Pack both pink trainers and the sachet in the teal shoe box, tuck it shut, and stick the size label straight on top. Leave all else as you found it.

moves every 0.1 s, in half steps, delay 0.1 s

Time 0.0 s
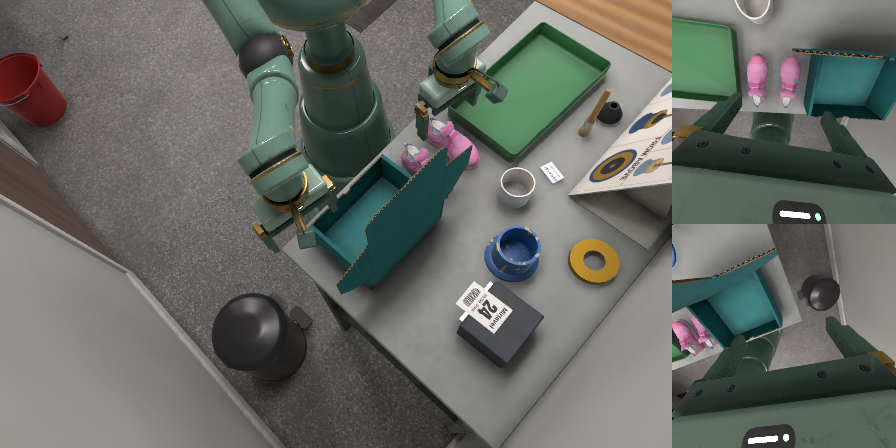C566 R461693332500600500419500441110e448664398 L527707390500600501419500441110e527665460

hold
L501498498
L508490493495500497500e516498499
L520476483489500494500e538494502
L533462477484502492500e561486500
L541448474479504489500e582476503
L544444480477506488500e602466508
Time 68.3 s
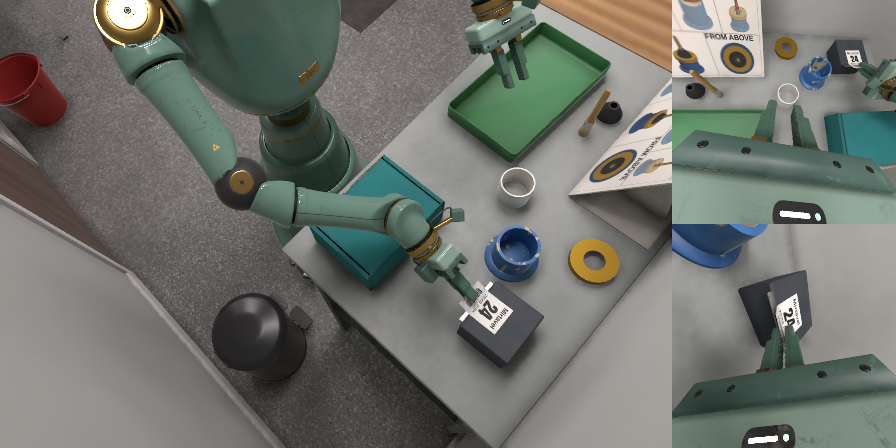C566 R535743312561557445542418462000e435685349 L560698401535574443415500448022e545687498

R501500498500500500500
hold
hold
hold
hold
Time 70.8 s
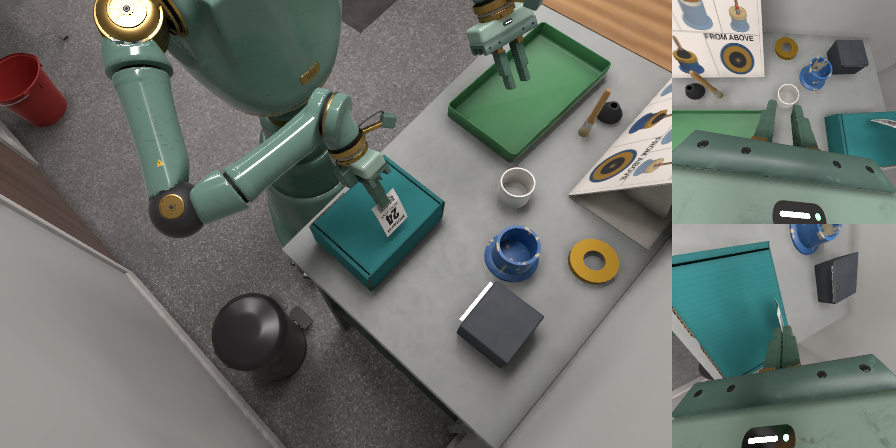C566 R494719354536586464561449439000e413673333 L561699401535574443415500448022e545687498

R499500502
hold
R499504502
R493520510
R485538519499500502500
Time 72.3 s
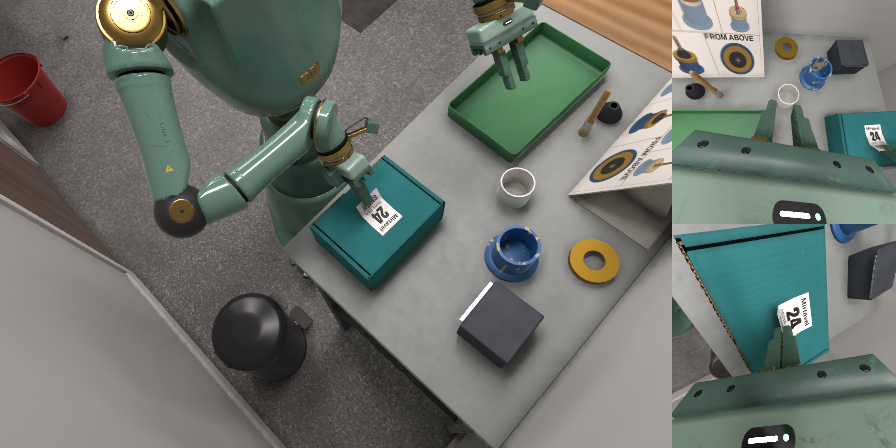C566 R485736363534587464561450439000e410683337 L561699401535574443415500448022e545687498

R500500500
hold
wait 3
R501498498
hold
R500500500498500499500
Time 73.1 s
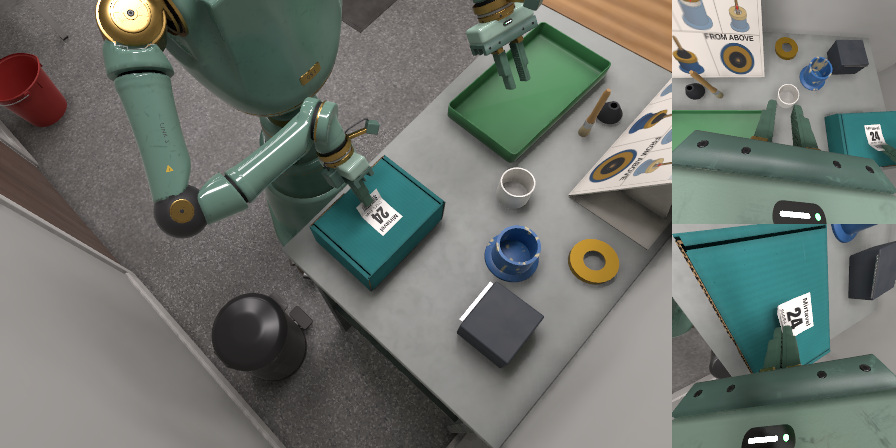C566 R485737363534587464561450438000e410683337 L561699401535574443415500448022e545687498

hold
hold
R498498499500500500514
R498498499500500500513
hold
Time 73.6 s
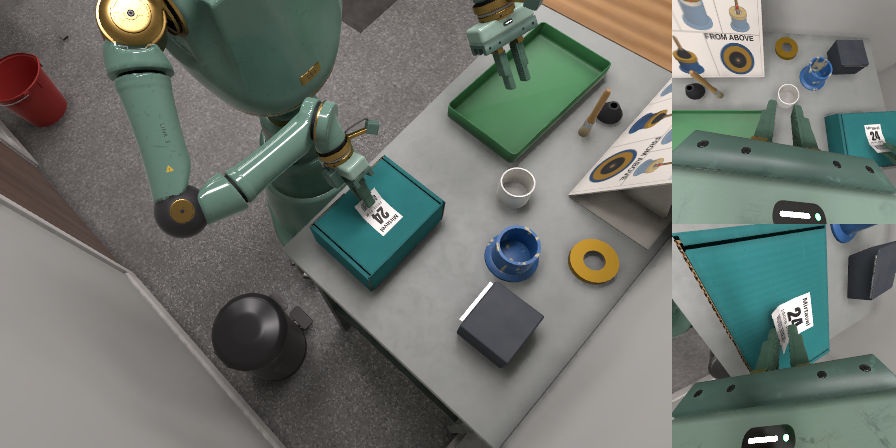C566 R485737362535587464561450439013e410683338 L561699401535574443415500448022e545687498

hold
hold
R500500500
hold
hold
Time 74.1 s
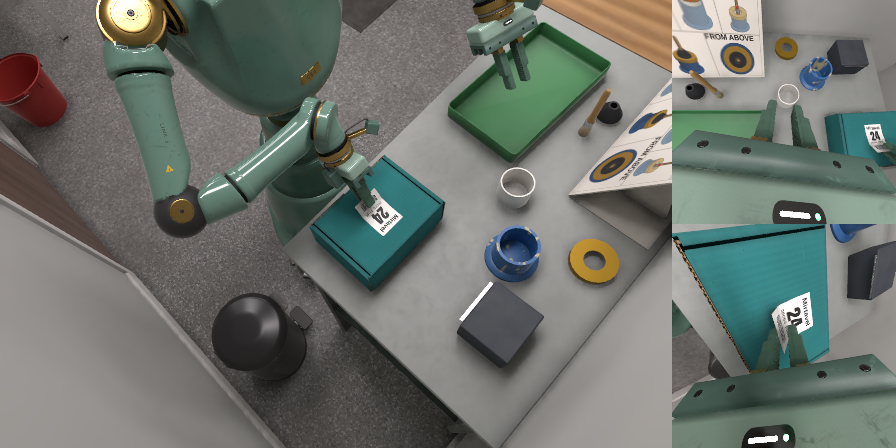C566 R485737362535587464561450439013e410683337 L561699401535574443415500448022e545687498

hold
R485500515
R474498527e496502500
R472492528
R482482518
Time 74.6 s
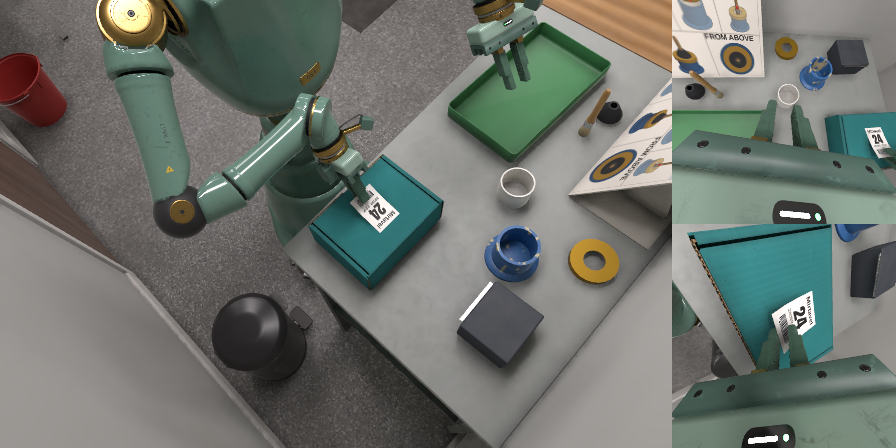C566 R482737366535586464561450439013e409684338 L561699401535574443415500448022e545687498

R501470498502500501500
R524464476504500505500
R548474451506500505500
R564490434508500506500
R559508439508500506500
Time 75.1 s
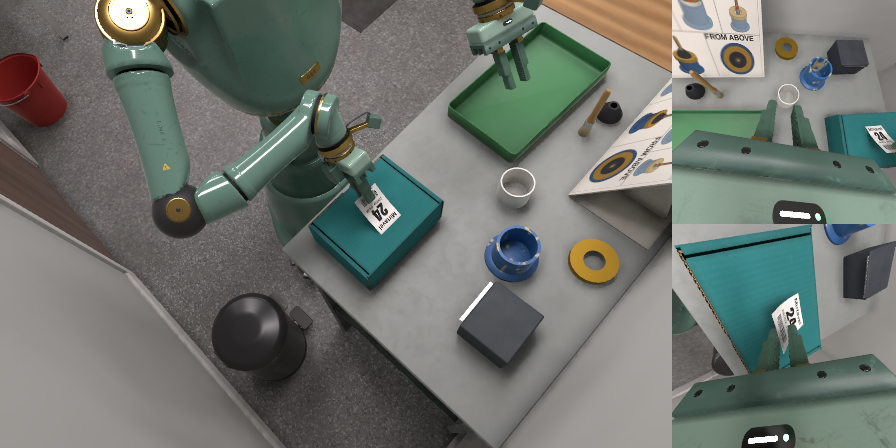C566 R488730360532589467563454437013e411679336 L561699401535574443415500448022e545687498

R546522452507500504500
R529534470
R516536483500498500500
R505526494
hold
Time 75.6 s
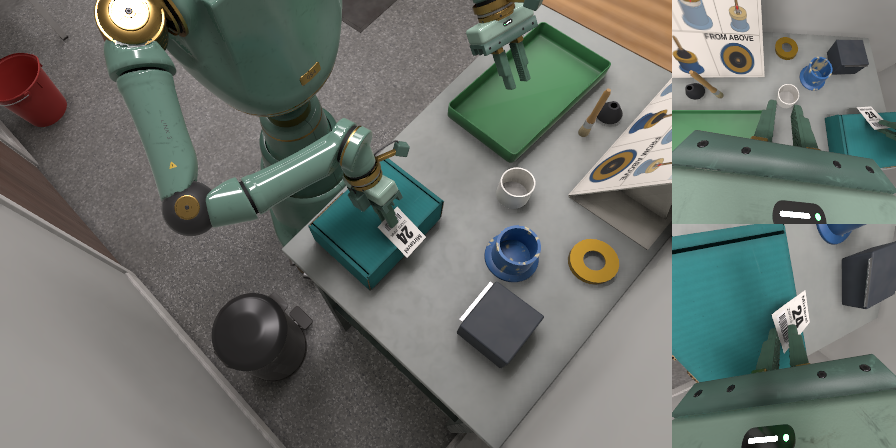C566 R497737351529591470564458436013e415679337 L561699401535574443415500448022e545687498

hold
hold
R500492500500500500487
R501482498
R505470494
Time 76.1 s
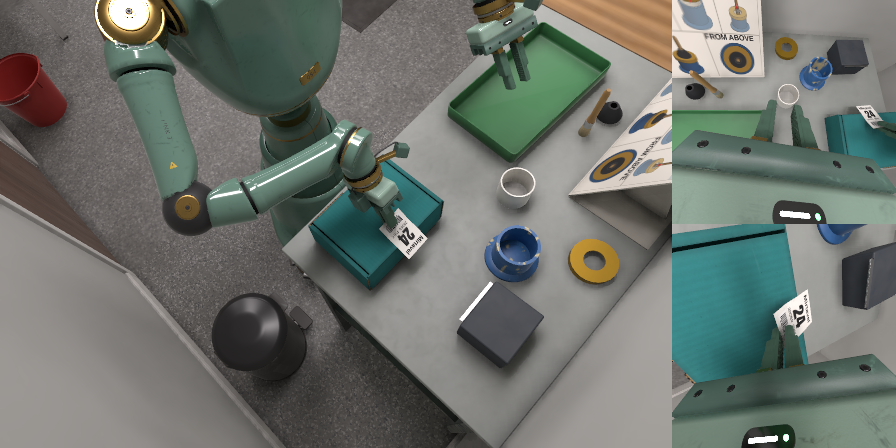C566 R497737350530591470564458436000e415680337 L561699401535574443415500448022e545687498

R509462491
R510456489
R510448489
R505442494
R499442502
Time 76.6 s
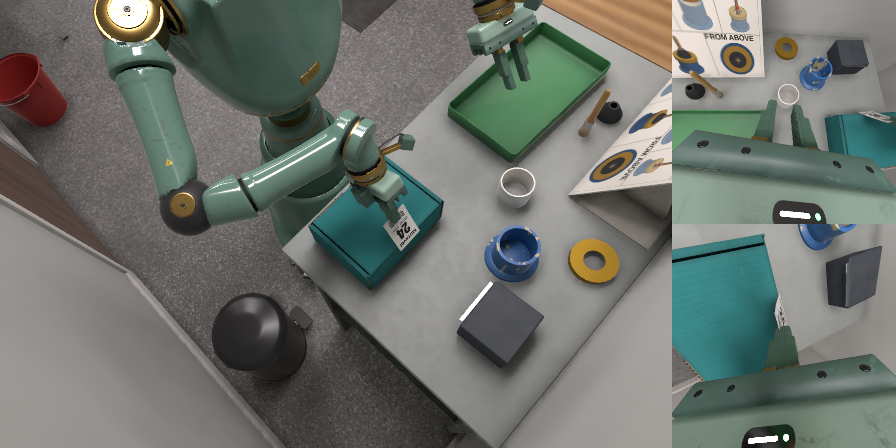C566 R499727348530591470564458436000e417675335 L561699401535574443415500448022e545687498

R484454517496500495500
R472470528493500492500
R467484532491500491500
R472496528493500492500
R484500518
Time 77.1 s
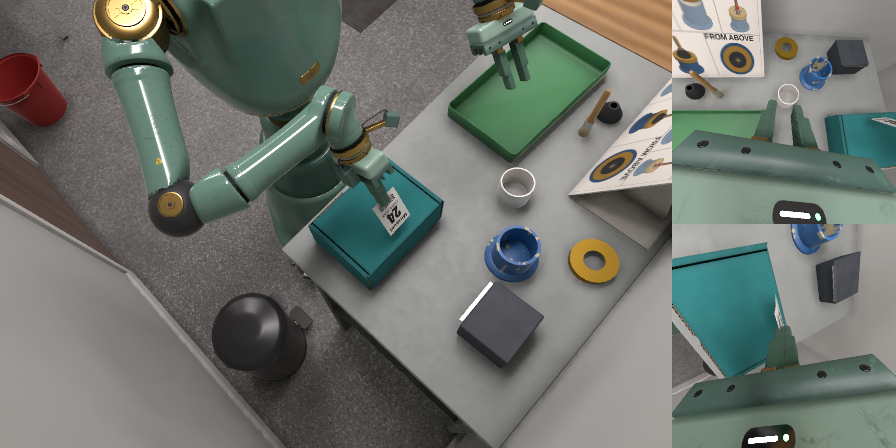C566 R494717353535587466562451438000e414670333 L561699401535574443415500448022e545687498

R495500506
hold
hold
hold
R492516507491502495500 L475512482498518499478
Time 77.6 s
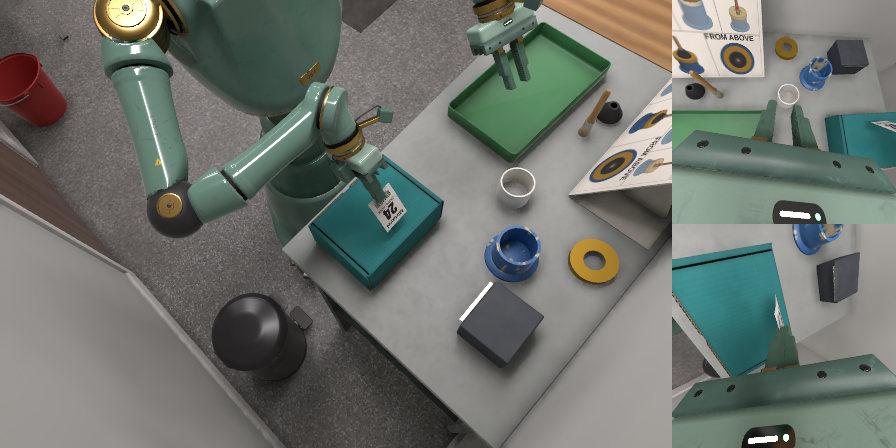C566 R493717355536587465561450439000e413671333 L561699401535574443415500448022e545687498

R485534512483502489500 L450528462497536501500
R479544518480502487500 L428538448496550500500
R479542518482502486500 L415542442495558502500
R480538521489502492500 L412546440495562502500
R478534520 L412546440495564502500
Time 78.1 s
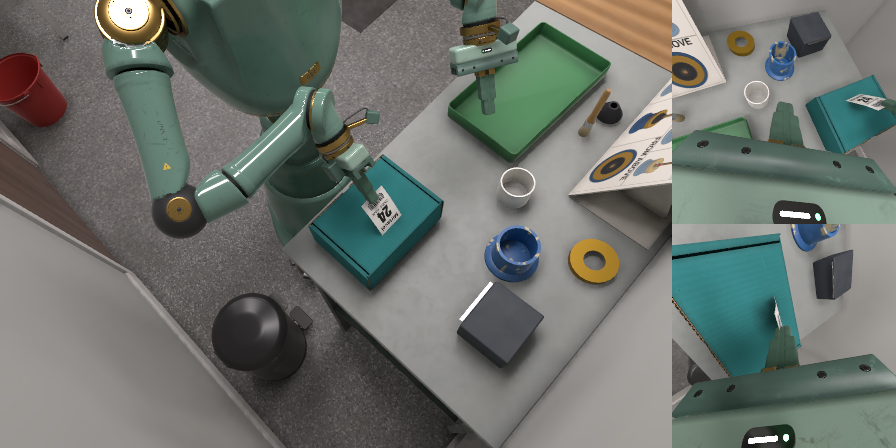C566 R489725358542578454555438445000e411679335 L547706391514573433402499479000e542692495

R481532519498500499500 L413544443493562501500
R482532518 L410546444493562501500e476524447
R488526514 L411546446493562501500e474520439
R492524507 L411546446495564502500e472514429
R496522503 L415544446496560500500
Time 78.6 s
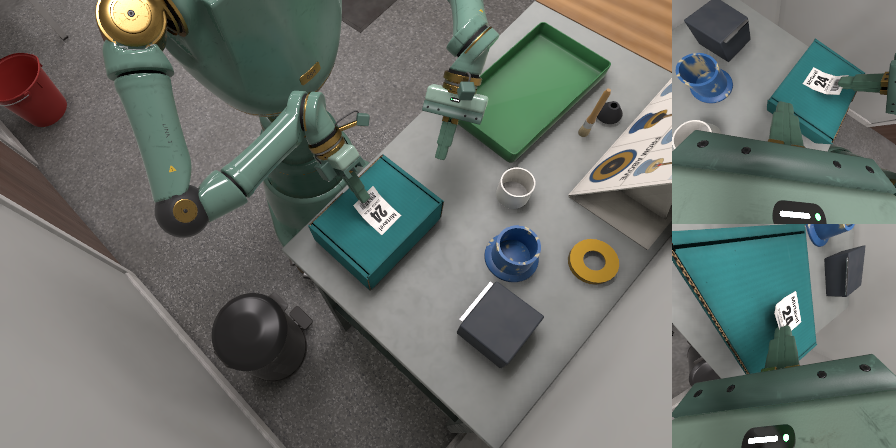C566 R484734363543576452554435446000e409685338 L522720374470569434409499541000e537697483

R496520503 L417544447496552500500
R497512501 L426540452496536500500
L438536458497522501500
L447532459
L450532458500502500500
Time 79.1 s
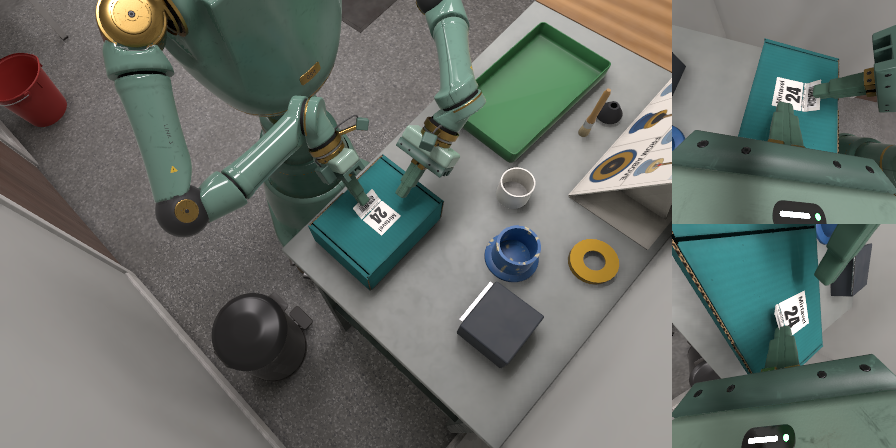C566 R484738363543576452554435446000e409686339 L503731361448567447429500570000e528699463

L456526463
L467520473
L482510486
L493504496
L500500500
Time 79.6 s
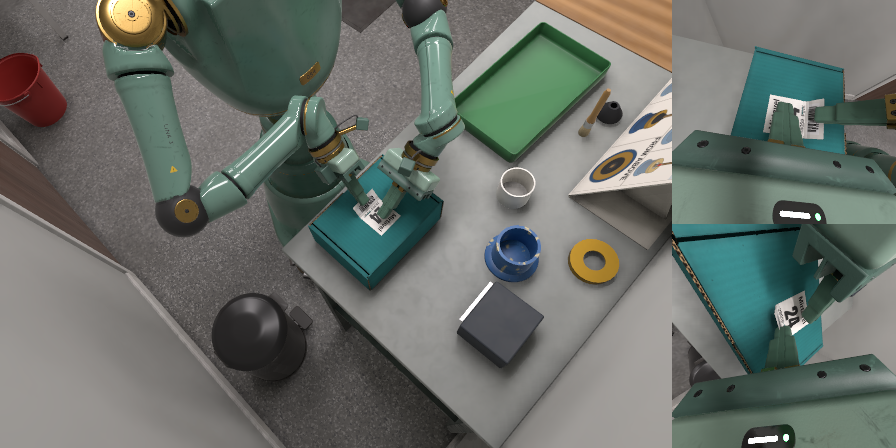C566 R484737363543576452554436446000e409686339 L494737354447567447429500571000e520700455

hold
hold
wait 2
L503500499
hold
L500498500
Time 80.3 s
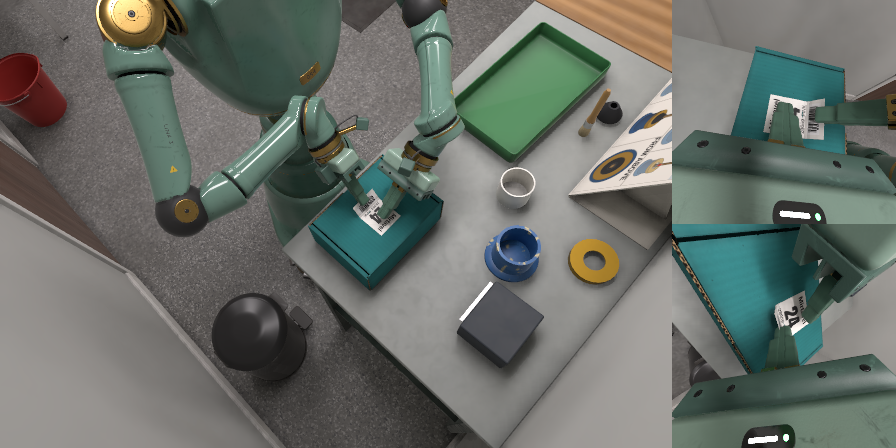C566 R484737363543576452554436446000e409686339 L494737354448567447429500570000e520700455

hold
hold
hold
L500504500
L500508500
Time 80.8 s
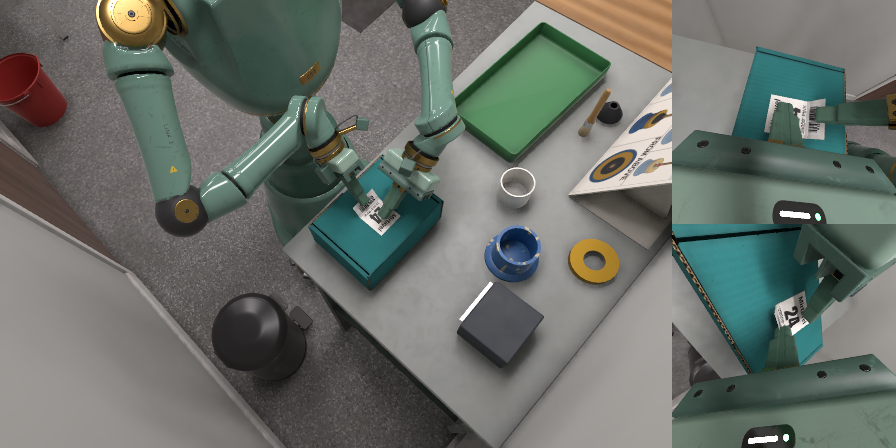C566 R484737363543576452554436446000e409686339 L494737354448567447429500570000e520700455

L499508502
L499508502
L500508500
L498508499
L497508501
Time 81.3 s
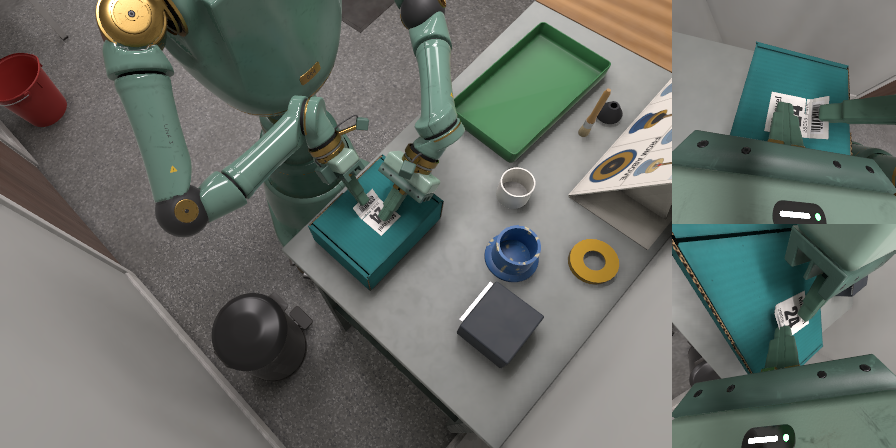C566 R484737363543576452554436446000e409686339 L494740354448567447429500570000e519701455

L499510502
L499510502
L499512502
L499500502
hold
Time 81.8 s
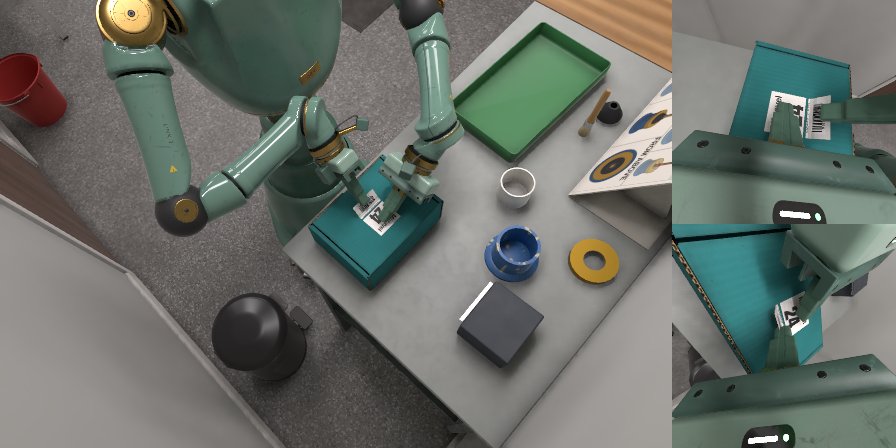C566 R484738363543576452554436446000e409686339 L494741354447566447429500570000e519701455

L500498500
hold
hold
hold
R500500500500500500514 L500502500
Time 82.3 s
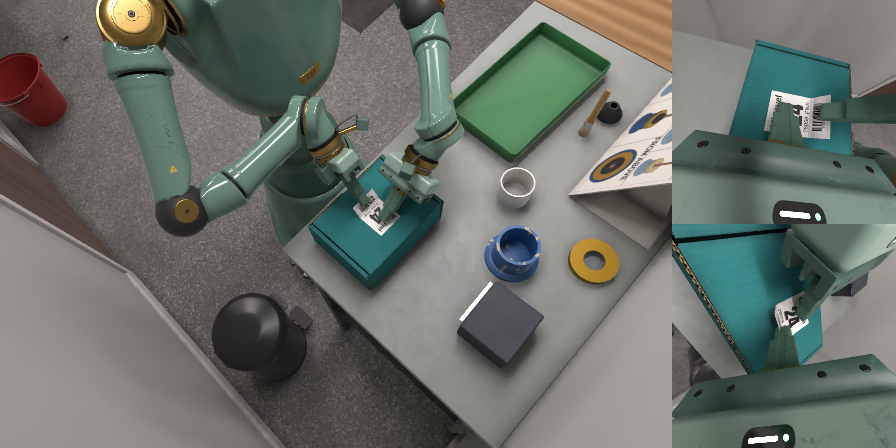C566 R484737363543576452554436446000e409686339 L494741354448567447429500570000e519701455

hold
L499502502
R495502504
R486502513
R476500524
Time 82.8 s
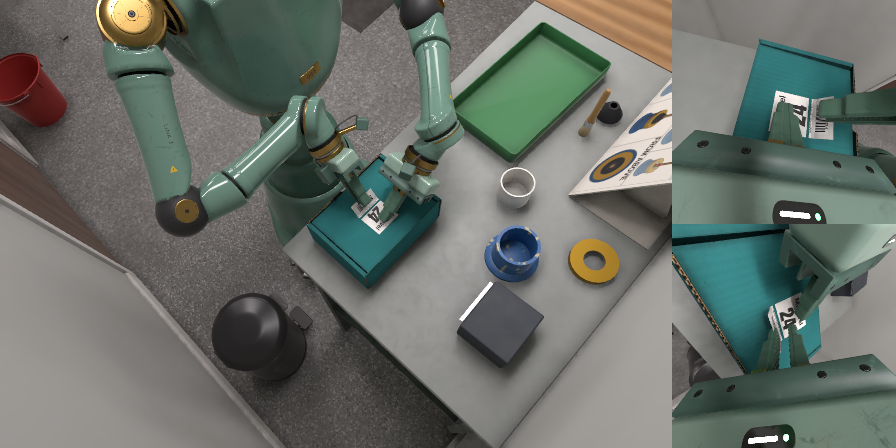C566 R483737363543576452554435446013e408686339 L494741354448567447429500570000e519701455

R471498530
R471494530
R475484525
R481478519
R490484511
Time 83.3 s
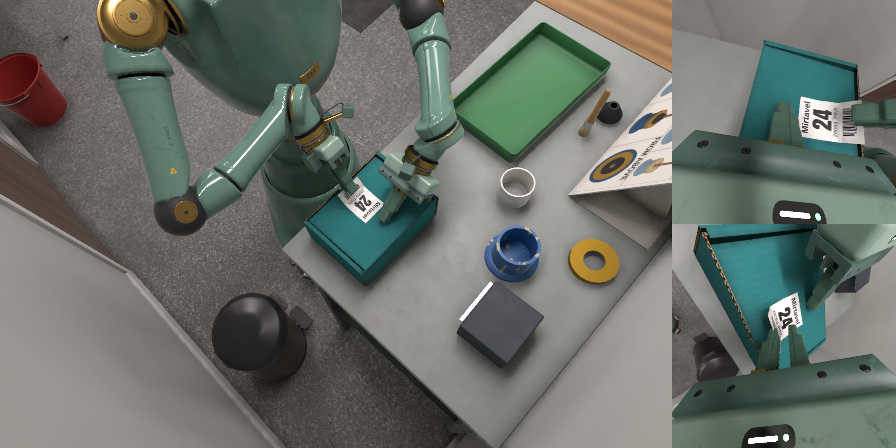C566 R476735370543576452554436446014e406690341 L494741354448567447429500570000e519701455

hold
hold
R499500502
hold
hold
